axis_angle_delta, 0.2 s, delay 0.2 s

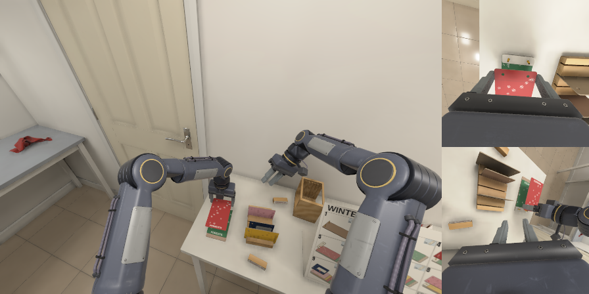R 545 -199 219, -11 54 -84, -11 83 55, 32. L 546 -7 75, 0 -2 -100, -23 -97 2, 89. Base. Camera 61 -2 774, 79 0 -61, 0 -100 0

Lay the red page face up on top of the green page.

right position: -0.3 -12.4 -1.0; rotation: -0.97 -0.16 -0.16 17.1
left position: -0.1 -0.7 -2.9; rotation: 0.59 -0.08 -0.80 1.8; gripper: 7.0
base: 0.0 0.0 0.0
